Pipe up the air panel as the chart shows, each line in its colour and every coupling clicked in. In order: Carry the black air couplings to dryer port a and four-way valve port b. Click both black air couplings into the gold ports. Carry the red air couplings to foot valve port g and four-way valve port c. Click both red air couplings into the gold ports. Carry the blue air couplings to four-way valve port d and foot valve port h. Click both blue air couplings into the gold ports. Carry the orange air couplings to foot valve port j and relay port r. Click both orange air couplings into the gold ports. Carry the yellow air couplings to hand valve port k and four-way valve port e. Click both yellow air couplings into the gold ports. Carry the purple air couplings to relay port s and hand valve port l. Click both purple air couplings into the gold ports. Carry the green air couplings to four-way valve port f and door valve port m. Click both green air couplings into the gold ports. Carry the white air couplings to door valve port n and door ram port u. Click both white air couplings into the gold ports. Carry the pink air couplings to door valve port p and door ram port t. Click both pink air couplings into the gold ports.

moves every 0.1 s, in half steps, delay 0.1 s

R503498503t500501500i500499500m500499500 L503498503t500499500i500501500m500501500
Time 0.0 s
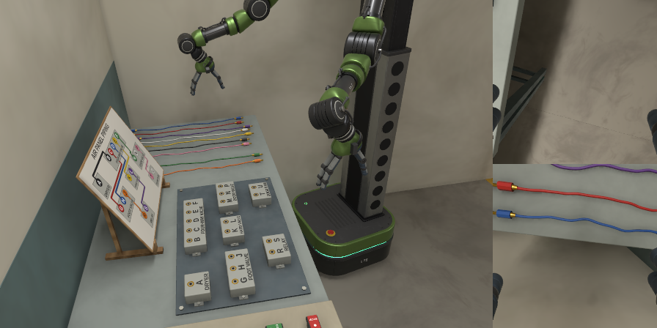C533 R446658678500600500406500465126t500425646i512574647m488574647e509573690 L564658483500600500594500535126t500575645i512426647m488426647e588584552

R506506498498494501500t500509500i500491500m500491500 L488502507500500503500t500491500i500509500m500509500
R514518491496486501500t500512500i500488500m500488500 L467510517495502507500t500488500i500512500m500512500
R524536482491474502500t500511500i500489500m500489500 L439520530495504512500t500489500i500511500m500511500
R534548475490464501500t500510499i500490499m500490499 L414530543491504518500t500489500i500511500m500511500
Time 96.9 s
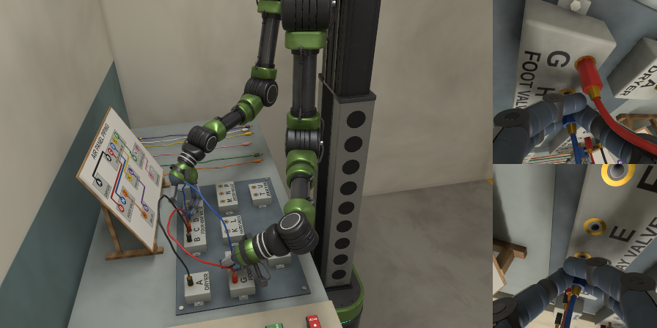C533 R443682482502584446590523538000t500490645i512499643m488514647e508629588 L481683426457580542413476456000t500507643i512501643m488484647e534633495

R505512503t500515492i500495497m500481492 L497510500t500485493i500507497m500519493
R504510499t500517491i500493496m500479490 L495508504t500483491i500508496m500520492
R502512496t500519490i500492495m500477489 L496508508t500480489i500510495m500522490
R497510497t500521488i500490494m500474487 L499506508t500478487i500511494m500524489
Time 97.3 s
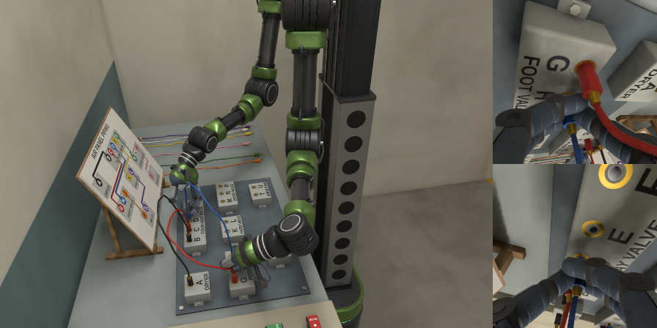C533 R443683482502584445590523538000t500492644i512498642m488514647e508629588 L481684426457580542413476456000t500507643i512502643m488484647e534633494

R496510501t500520489 L504506507
R498508504 L503506503t500479488
R502508506 L501506502
hold
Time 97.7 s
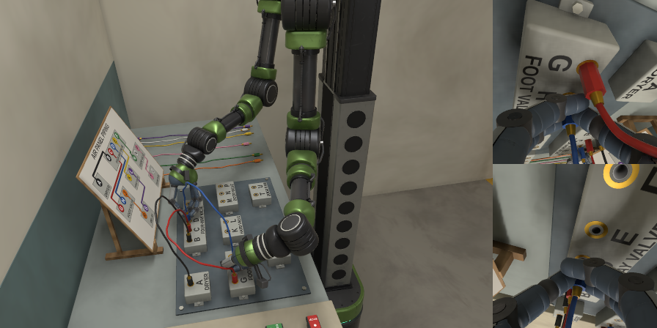C533 R442683482502584446590523538000t500492643i512497642m488514647e507629588 L481684426457580542413476456000t500506643i512503642m488484647e534633495

hold
hold
hold
hold
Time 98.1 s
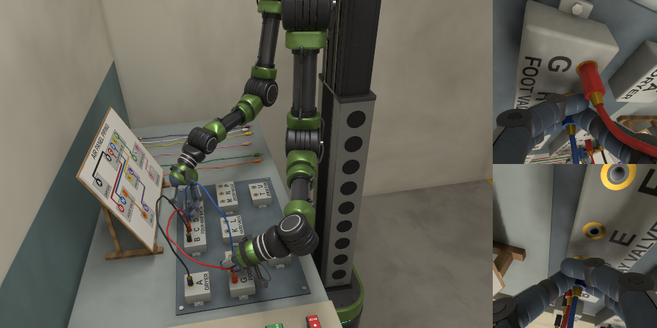C533 R443683482502584446590523538000t500492643i512497642m488514647e507629588 L481684426457580542413476456000t500506643i512503642m488484647e534633494

hold
R503504503t500515492i500494496m500480491 L500502503t500480488i500510494
R503500503t500505498i500498499m500493498 L500498503t500487493i500503497m500519492
R501498502503500500500t500499500i500501500m500501500 L500496503497502497500t500501500i500490502m500508497
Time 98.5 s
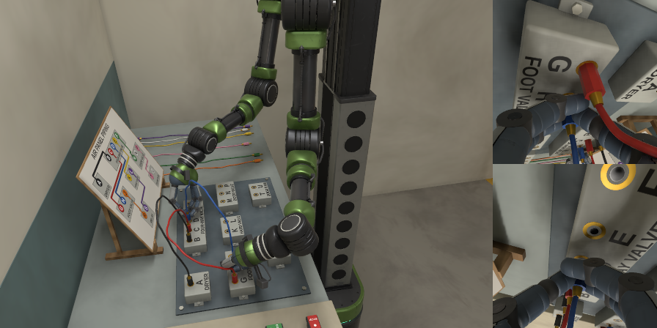C533 R443683482502584446590523538000t500492643i512497642m488514647e508629588 L481684426457580542413476456000t500506643i512503642m488484647e534633494

R501494502504498502500t500498500i500502500m500502500 L500492503492504494500t500511502i500481504m500500499
R504486499508496504500t500497500i500503500m500503500 L499480508484508490500t500512503i500482504m500499499
R507476496508496504500t500496500i500504500m500503500 L499468514478510490500t500512502i500487503
R507474496507496505500t500495501i500513503m500503499 L500470516482508491500t500508502
